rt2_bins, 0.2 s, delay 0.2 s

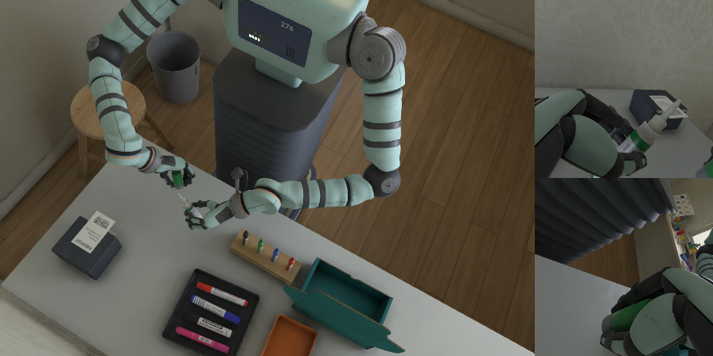R 420 -66 140, 15 21 -97, -75 66 3, 18, tips 13 23 104, 18 53 106, 3 54 105. L 471 8 145, 0 -85 -53, -100 0 0, 16, tips 13 -24 104, 17 -52 106, 4 -53 105. Base. Camera 799 304 1181, -44 -15 -89, -49 87 9

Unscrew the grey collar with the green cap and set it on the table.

0 127 128 108 118 140 82 245 128 124 130 128 131 129 128 130 128 128 128 128 128 128 128 252 128 128 128 128 128 128 128 128 128 128 128 128
